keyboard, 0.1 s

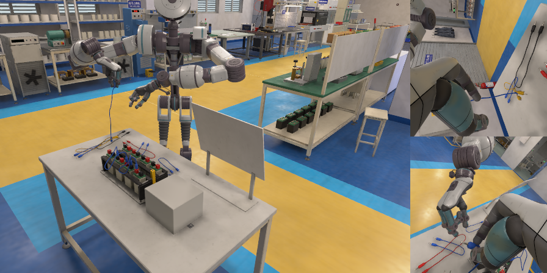R -526 490 1679, 2 100 -1, 96 -2 -27, 1, tips 20 39 153, 25 66 155, 9 55 79. L -424 621 1685, -44 63 -64, 83 1 -56, 17, tips 21 -32 153, 23 -84 155, 9 -54 93. Base. Camera 920, 1 44 90, 100 -3 0

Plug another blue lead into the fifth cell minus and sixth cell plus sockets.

R> d4 r14 s7 q1 x1 L> a2 f2 s3
